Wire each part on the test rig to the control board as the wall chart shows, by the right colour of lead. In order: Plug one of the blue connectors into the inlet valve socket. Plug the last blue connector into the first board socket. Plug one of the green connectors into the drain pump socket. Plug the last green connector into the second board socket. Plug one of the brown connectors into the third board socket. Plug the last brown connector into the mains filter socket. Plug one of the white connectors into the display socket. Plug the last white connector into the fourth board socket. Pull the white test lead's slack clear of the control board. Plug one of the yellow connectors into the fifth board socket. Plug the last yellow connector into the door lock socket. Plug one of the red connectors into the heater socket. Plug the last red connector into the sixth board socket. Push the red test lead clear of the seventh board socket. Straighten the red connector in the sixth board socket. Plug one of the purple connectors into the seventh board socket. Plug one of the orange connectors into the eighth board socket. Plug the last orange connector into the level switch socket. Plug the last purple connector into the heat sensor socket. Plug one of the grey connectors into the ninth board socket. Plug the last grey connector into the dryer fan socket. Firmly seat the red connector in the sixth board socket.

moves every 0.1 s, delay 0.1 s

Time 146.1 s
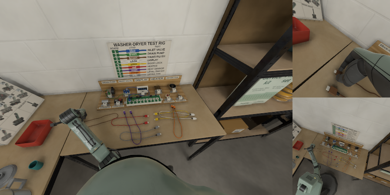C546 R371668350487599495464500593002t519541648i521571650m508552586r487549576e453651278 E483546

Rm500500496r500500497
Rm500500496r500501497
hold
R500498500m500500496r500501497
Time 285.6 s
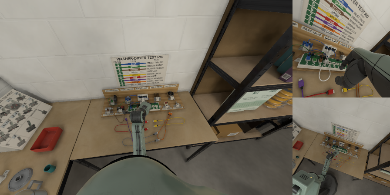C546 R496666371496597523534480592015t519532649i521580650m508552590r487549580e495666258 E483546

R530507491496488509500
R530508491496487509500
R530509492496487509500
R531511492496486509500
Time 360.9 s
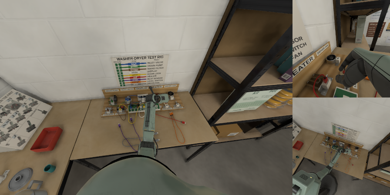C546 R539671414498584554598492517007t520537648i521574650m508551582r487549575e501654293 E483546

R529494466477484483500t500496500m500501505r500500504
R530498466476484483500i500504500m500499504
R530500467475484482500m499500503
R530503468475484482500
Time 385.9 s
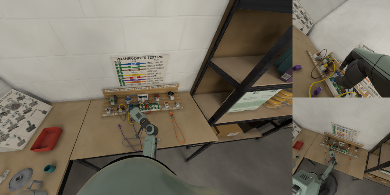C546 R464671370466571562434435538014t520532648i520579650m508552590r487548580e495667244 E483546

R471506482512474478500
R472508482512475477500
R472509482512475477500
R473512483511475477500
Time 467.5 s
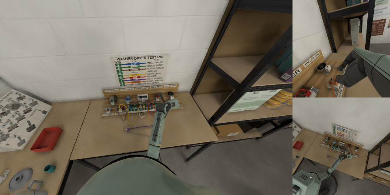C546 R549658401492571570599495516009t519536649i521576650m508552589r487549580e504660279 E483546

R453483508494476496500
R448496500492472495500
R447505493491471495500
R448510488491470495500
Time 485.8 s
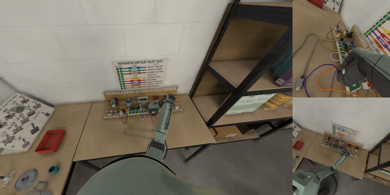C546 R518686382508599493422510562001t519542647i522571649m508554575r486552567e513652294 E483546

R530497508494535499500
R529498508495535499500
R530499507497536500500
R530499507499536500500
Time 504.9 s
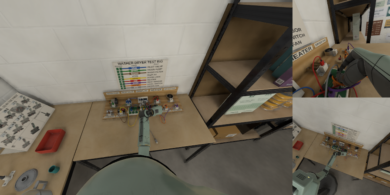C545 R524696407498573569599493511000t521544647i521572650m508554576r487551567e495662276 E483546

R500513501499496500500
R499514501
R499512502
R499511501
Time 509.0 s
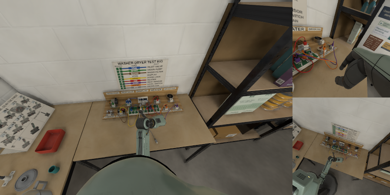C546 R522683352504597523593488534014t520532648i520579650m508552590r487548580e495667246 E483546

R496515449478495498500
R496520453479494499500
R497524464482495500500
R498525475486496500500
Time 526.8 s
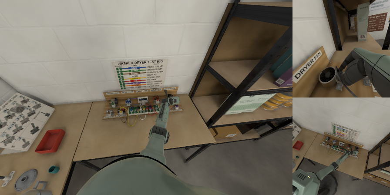C546 R569693437495571571600501506002t519542649i522571650m509555575r486551567e516639311 E483546

Rt500503499i500496499m500496506r501499506
Rt500495500i499503500m499500508r501496509
Rt500494500i499504500m499500507r500497509
R500503499i499504500r500499508
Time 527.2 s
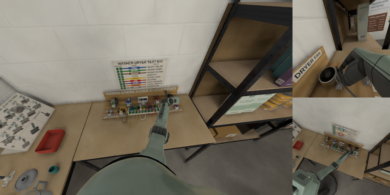C546 R569694437496571570600501505006t519538649i521575650m508553584r487548577e516639311 E483546

Rm500500503r499501506
Ri500501500m500500503
R500500500t500501500i500499500
R500499500m500500503
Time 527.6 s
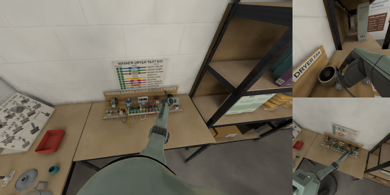C546 R569694436496571570600501505009t519536649i521577650m508552587r486548583e516639311 E483546

R500498500r500500499
Rr501500499
Rr501500498
hold
hold
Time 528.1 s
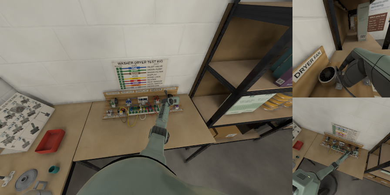C546 R569694436495571570600501506008t519537649i521576651m508552589r487549581e516639311 E483546

R500489493r500500499
R501477485
R501469480
R502466477
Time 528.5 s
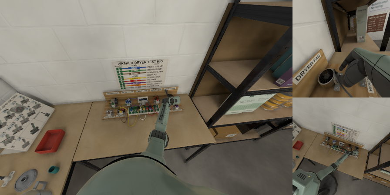C546 R569685431495571570600501505008t519537649i521576651m508552589r487549580e515645304 E483546

R503464474500501500500
R504462471500502500500
R504461467500502500500t500498500i500502500
R504462460499502500500t500494500i499505499
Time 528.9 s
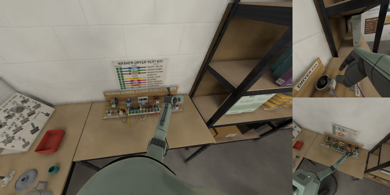C546 R571669418497571571600501503008t519537649i521576650m508552589r487549580e513651295 E483546

R505466455499502501500t500491500i499508499
R507474450t500490500i499510500
R508485447t500490500i499511500
R508498445
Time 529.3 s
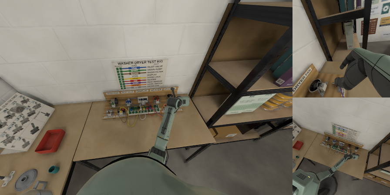C546 R573657396498571570600502501025t519525649i520587650m508552590r487549580e512658282 E483546

R508511445
R507524449500499500500
R506532455500497500500
R505534464500497500500
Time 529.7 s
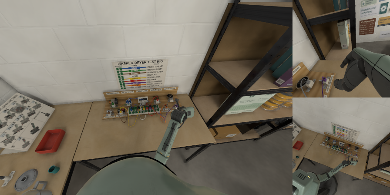C546 R576666374497571570600502503031t519522649i519591650m508552590r487549580e507664264 E483546

R504531473501498499500
R503524482500499499500
R502516490
R501507496500500500500
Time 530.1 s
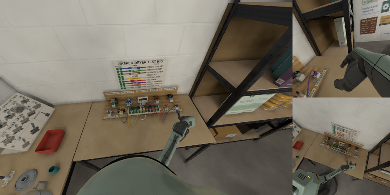C546 R578676365496571570600501506031t519522649i519591650m508552590r487549580e503666254 E483546

hold
hold
R488496503
R475493507499499501500
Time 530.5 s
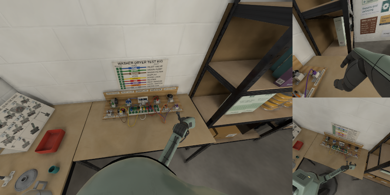C546 R576676366495571570600501506031t519522649i519591650m508552590r487549580e502666253 E483546

R461496512498499503500
R451500515497499504500
R446503516497499503500
R444505517498499502500t500503500i500499500
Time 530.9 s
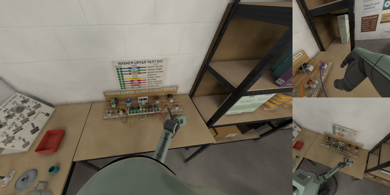C546 R556676371492573568600505506031t519522649i519591650m508552590r487549580e499667253 E483546

R444507517498498502500t500506500i500495500
R444508518t500509500i500492500
R445509518t500511500i501490500
R445510519500499500500t500503500i501490500
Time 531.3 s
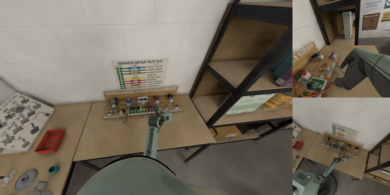C546 R531679379490574566600506507018t519531649i520584650m508552589r487549580e496667255 E483546

R446512520501499499500t500503500i500496500
R448513520502499499500t500499500i500499500
R455515519502499499500t501506499i501495499m500500499r500500499
R465514519502498499500t500501500i500499500m500501500r499500500
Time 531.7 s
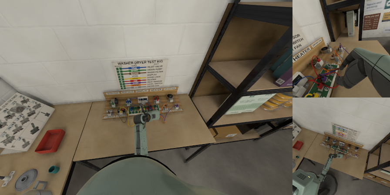C546 R509685387492573568600504508012t520534648i521578650m508552589r487549580e493666260 E483546

R479513515t500502500i500499500
R490509511t500510498i501491498m500500498r500500498
R497505505t499500500i500500501m500500501r501500500
Rt500504499i500497499m500499500
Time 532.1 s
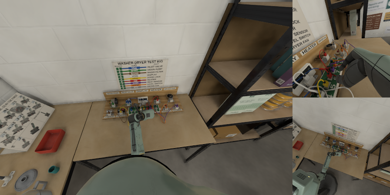C546 R502689392492572569600503509003t520540647i521572649m508553588r487549579e492665264 E483546

Rt500495501i499505501m500500501r500500501
R500500500
hold
hold
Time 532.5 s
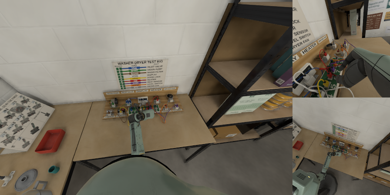C546 R502689392491572569600503509010t520536648i521577650m508553589r487548580e492665264 E483546

hold
R499499505t500501500i500499500
R498498512t501506499i501495499m500500499r500500499
R498499516t500501500i500499500m500500501r500500501
R498500517t500505499i500495499m500500499r500500499
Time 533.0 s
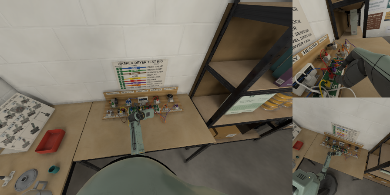C546 R502689396491572569600503509006t520539648i521574649m508553589r487549579e491664268 E483546

R498501517t499498501i499501501m500500501r500500501
R498503516t500499500i500500501
R498505513t500508498i501492498m500500498r500500498
R498506510t500501500i500499500m499500500r499500500
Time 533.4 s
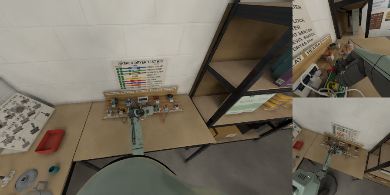C546 R501690403491572568600503509006t520539648i521574650m508552590r487548580e490662275 E483546

R499504505t500502500i500496499r500500499
Rt500496501i500504501m500500501r500500501
Rt500498501i500503501
R500500500t500501501i500499501
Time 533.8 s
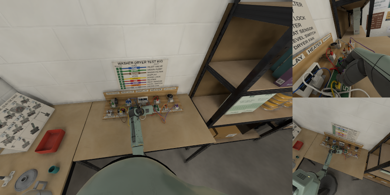C546 R501691405491572569600503509002t520541648i522571650m508552589r486548579e490662276 E483546

Rt500504500i500496500
Rt500505500i500494500
Rt500505500i501494500
Rt500504500i501494500
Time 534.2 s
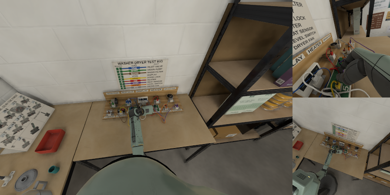C546 R501691405491572569600503509000t520544649i522568651m508552589r486548579e490662276 E483546

Rt500504499i501494498
Rt501514496i502484495m500500497r500500498
Rt502523492i504477491m500500496r500500496
Rt503525490i505475489m500500496
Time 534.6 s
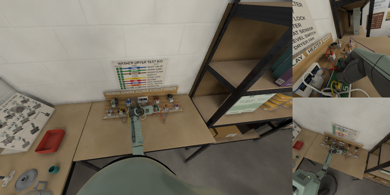C546 R501691405491572569600503509000t520545649i522565651m508553587r486549578e490662276 E483546

Ri505475489m500500496r500500497
Rm500500496r500500497
R500501500t502520493i504480492m500500496r500500497
R500503500t502515496i503485495m500500496r500501497
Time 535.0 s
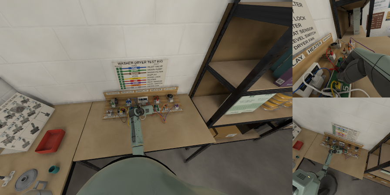C546 R501691405491572569600503509000t519546649i522564651m508553582r486549574e490662276 E483546

R501504500t501509498i500490497
R501505500t502505498i497492497m500500501r500501500
R500508500t502506498m500500503r500500502
R500508501500500500500t500507498i500493497m500500504
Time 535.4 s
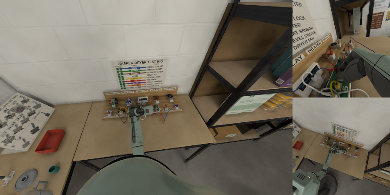C545 R501692405491572569600503509000t520548648i523560650m508553580r486550572e490662276 E483546

R499509501r500500502
R499510501i501494498
R499511502m500500501
hold
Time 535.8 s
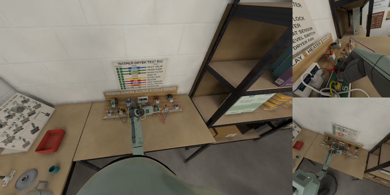C545 R501692405491571570600504509000t521548649i523559649m508553583r486550574e490662276 E483546

R500511502
hold
R499511502
R499509502
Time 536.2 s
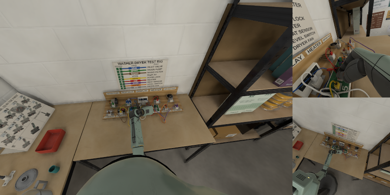C545 R501692406491571570599504509000t521548649i523561650m508553584r486550574e490662276 E483546

R499505502t499509498
R499503502t499507498i501494498m500500501r500499501
R499501502t498500499i499503500m500500503r500499503
R499500501t498493500i498510501m500500505r500499505
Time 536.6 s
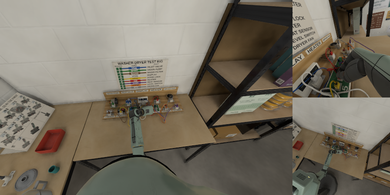C546 R501692405491572569600504509000t521548649i523561650m508552585r486549576e490662275 E483546

Rt499492500i498511500
Ri499511500
R500501501t500496500i499510499m500500501
Ri499508499
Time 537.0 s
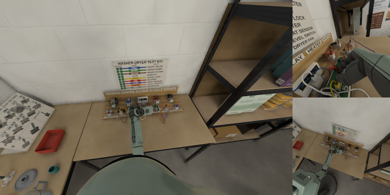C546 R501692405491572569600503509003t519540649i521572650m508553589r486548579e490662275 E483546

Ri499503500
Ri500499501
R501500500i500498501
hold
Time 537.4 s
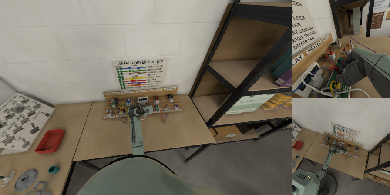C546 R501692405491572569600503509005t520539649i521574651m508553590r486548579e490662275 E483546

hold
hold
R501498493t500499500i500501500
R502495486
R502494481
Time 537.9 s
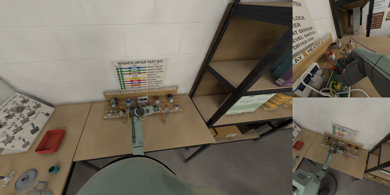C546 R502692403491572569600503509005t519539649i521573650m508553590r486548579e490663272 E483546

R502494480
R502496482
R502497486t500499500i500501500
R501498493t500497500i500503500
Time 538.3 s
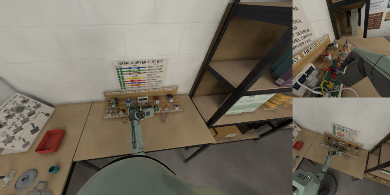C546 R502689395491572569600503509006t519538649i521574650m508553590r486548579e491665265 E483546

hold
hold
hold
hold
hold
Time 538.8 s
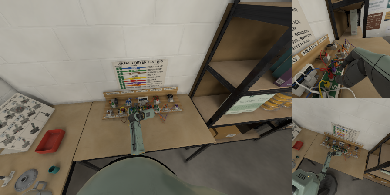C546 R503689394491572569600503509010t519535649i521576650m508553590r486548579e491665265 E483546

hold
R501492493
R502483484
R503478472
R504478461
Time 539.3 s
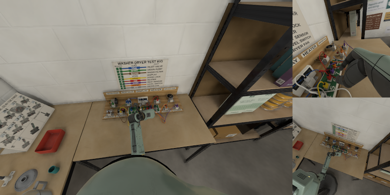C546 R503683386491572569600504509010t519535649i521576650m508553590r486548579e492666259 E483546

R505483454
R506489451i499501500
R506495453t500496500i499505500
R506498459t500492500i499508500
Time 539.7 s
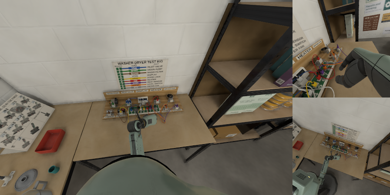C546 R506677366491572569600503509012t519535649i521578650m508553590r486548579e496667241 E483546

R504500470t500490500i499510500
R503501480t500490500i499510500
R501501490
hold
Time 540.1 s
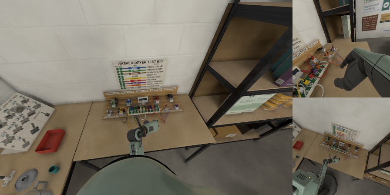C546 R507677356491572569600503509029t519523649i520590650m508553590r486548579e498666231 E483546

hold
hold
R499497509
R498495520
R496501533
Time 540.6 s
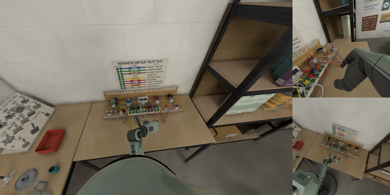C545 R507676359491572569600503509031t519522649i519591650m508553590r486548579e497667236 E483546

R495509542
R495514546
R495516547t500503500i500496500
R494517546t500506500i500493500
